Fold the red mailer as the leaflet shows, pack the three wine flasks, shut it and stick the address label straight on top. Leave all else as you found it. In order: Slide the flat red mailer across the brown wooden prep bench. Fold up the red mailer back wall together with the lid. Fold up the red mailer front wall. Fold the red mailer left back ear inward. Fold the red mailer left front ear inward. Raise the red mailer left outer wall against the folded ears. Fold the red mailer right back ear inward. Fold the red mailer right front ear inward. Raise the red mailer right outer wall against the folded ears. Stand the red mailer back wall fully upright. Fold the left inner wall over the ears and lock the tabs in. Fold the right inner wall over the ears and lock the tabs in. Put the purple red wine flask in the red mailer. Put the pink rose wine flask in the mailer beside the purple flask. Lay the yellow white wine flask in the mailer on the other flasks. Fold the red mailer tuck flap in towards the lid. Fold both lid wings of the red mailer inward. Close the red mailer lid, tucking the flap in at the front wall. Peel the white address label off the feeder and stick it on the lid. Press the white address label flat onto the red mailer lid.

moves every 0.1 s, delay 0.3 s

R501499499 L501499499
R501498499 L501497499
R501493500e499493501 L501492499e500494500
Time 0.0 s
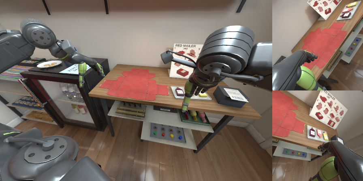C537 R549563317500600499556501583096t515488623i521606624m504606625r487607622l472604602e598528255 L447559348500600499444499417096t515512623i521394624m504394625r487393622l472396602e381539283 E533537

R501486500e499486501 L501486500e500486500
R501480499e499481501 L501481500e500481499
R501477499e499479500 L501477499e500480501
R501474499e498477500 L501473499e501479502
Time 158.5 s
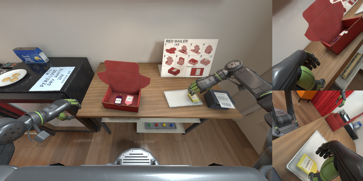C550 R602627346499599514402502479057t515511625i521583626m504583625r488583622l472585610e619572276 L418615308511596526462528412040t514480624i521425625m504425625r487425622l472423609e390605207 E500550

R500516500e498502502
R500515500e498501502
R500508500e498503501
hold
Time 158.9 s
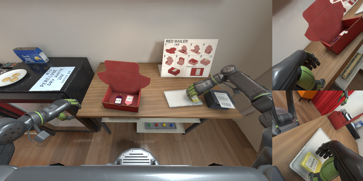C550 R602635346499599514402502480057t515511625i521583626m504583625r488583622l472585610e618574276 L418615308511596526462528412040t514480624i521425625m504425625r487425622l472423609e390605207 E500550

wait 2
Rt500505500i500496500m500495500r500495500l500496500
hold
Rt500505500i500496500m500495500r500495500
Rt500499500i500496500m500495500r500495500l500497500
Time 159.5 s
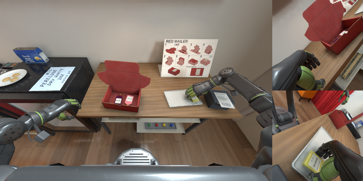C550 R602637346499599514402501480056t515511625i521583626m504583625r488583622l472585610e617575277 L418615308511596526462528412040t514480624i521425625m504425625r487425622l472423609e391605207 E500550

Ri500495500m500495500r500495500
Rm500501500r500495500l500497500
Rm500502500r500495500l500497500
Ri500495500r500498500l500497500
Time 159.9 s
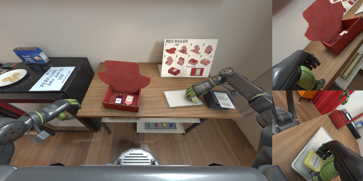C550 R602637346498599514402501480050t515514625i521581626m504577625r488576622l472580610e617575277 L418615308511596526462528412040t514480624i521425625m504425625r487425622l472423609e391605207 E500550

Rr500501500l500497500
Rt500502500i500500499m500499500l500499500
Rt500507499i500497499m500498499
Rt500513498i500494499m500497499r500499499
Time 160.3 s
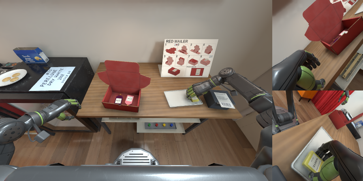C550 R602637346498599514402501479052t515512625i521581626m504578625r487573622l473576610e617575277 L418615308511596526462528412040t514480624i521425625m504425625r487425622l472423609e391605207 E500550

Rt500515498i500491499m500496499r500498499
Rt500512499
Rt499513498i500491499m500493499l500498500
hold
Ri500492500
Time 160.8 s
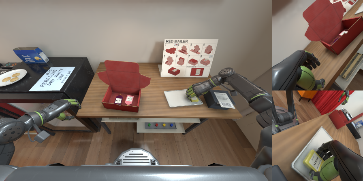C550 R602637346498599514402501480046t516517624i521579625m504577625r487575621l473576610e617575277 L418615308511596526462528412040t514480624i521425625m504425625r487425622l472423609e391605207 E500550

hold
R501498499
R501495499
R500490500
R499487500
